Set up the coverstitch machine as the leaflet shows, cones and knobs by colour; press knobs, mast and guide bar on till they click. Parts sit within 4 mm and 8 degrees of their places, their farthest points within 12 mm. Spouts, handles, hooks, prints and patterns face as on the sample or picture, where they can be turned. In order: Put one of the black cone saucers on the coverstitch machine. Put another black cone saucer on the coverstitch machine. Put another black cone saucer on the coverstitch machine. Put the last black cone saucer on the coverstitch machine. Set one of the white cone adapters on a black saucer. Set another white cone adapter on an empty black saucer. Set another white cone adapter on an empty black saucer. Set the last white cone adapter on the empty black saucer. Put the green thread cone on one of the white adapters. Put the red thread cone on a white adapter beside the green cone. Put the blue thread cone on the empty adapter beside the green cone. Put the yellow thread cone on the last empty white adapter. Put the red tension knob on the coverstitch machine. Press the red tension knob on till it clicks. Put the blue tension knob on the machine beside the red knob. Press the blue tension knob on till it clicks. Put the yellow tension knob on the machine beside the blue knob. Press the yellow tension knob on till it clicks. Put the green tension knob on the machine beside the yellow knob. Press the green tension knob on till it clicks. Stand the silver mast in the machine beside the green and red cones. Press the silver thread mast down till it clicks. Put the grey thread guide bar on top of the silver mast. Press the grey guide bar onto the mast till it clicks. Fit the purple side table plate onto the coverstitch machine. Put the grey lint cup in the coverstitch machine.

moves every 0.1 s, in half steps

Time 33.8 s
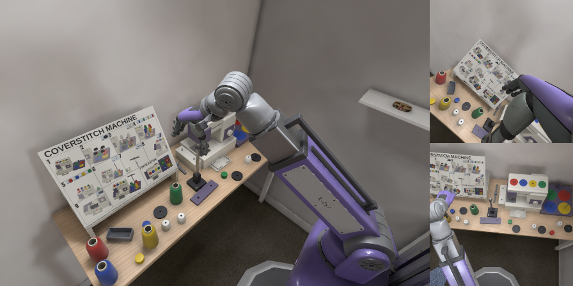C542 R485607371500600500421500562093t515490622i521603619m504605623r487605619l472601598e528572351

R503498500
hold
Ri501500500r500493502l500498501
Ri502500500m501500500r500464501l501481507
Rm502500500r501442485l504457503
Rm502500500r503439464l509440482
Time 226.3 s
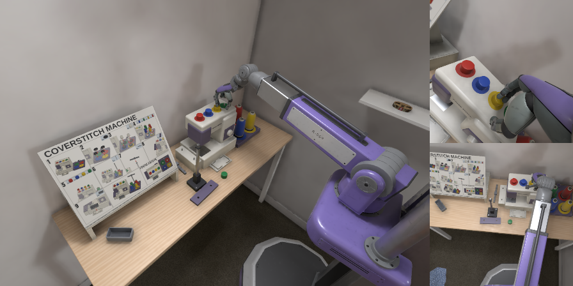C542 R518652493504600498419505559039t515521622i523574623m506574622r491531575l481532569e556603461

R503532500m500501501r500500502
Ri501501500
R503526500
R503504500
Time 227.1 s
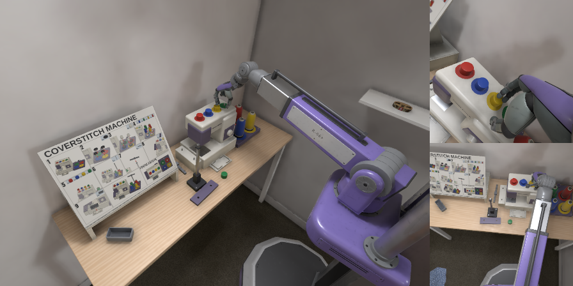C542 R518649493505600497419506559040t515521622i524575623m506575624r491531578l482532570e556601462

Ri499499500
hold
R503490498500498500500t500497500i500502500m500503500
R507478492500496500500m500503500
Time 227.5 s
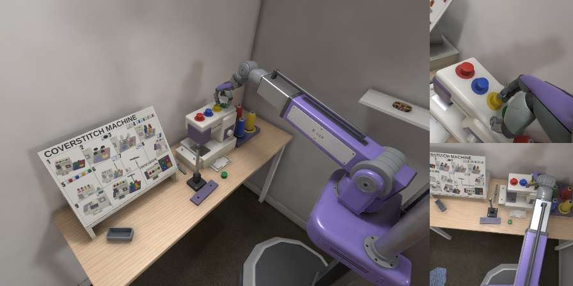C542 R518649493506600497419507558040t515520622i524575623m506575623r491531578l482532570e555600462

R513476477498492501500
R521490456500484503500i500501500
R528510435501474502500
R533532418501468502500
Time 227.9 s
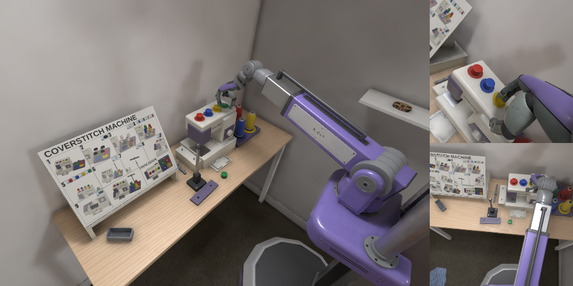C542 R521647485505600497413506550044t515518622i524577623m506577623r491531578l482532570e560599457

R533552413500464503500
R530566415500462503500
R522576421500460503500
R513586429500462503500
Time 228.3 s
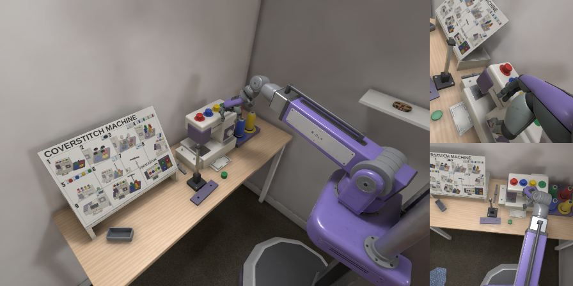C542 R527659469504600500404504526044t515518622i524577623m506577623r491531578l482532570e568610446

R508594435500462503500
R503600442500462503500
R500604444498462501500
R498604446498464501500
